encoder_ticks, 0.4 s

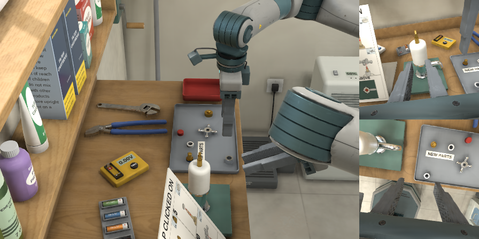R joints 100 24 -87 91 -81 97 -122, 632 -93 1012, 0 0 -100, 16 -99 0, 64. L joints 113 6 -117 137 46 -108 142, 566 44 1010, 90 14 -42, 16 -99 0, 26. Torso joints 640. Base. Camera 554 852 1775, 16 -76 -62, -98 -20 -1
3190,2325,1053,3078,1131,3147,659,64,3329,2112,711,3611,2572,814,3666,26,640,0,0,2048

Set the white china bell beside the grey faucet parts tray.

3236,2171,1074,2889,1156,3191,634,64,3329,2112,711,3611,2571,815,3666,26,640,0,0,2048
